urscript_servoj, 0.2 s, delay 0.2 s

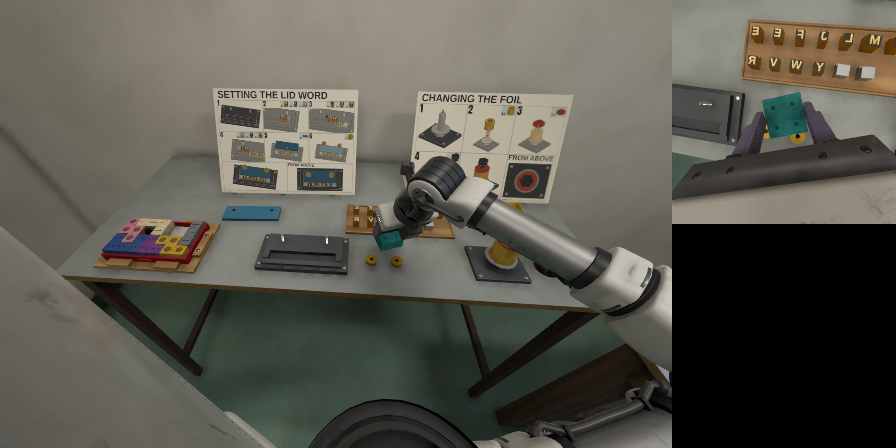R joints 54 95 -78 129 -93 73 33, 668 144 80, 32 32 -89, 71 -70 0, 53. Torso joints 534. Base. Camera 241 41 509, 62 36 -70, 50 -87 0
servoj([0.9360, 1.6571, -1.3597, 2.2536, -1.6236, 1.2742, 0.5675])
rq_move(131)
set_torso([0.534])
set_base([0.000, 0.000, 0.0000])

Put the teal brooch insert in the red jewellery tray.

servoj([0.7674, 1.7270, -1.2667, 2.2137, -1.5021, 1.3040, 0.5321])
rq_move(140)
set_base([0.000, 0.000, -0.0001])
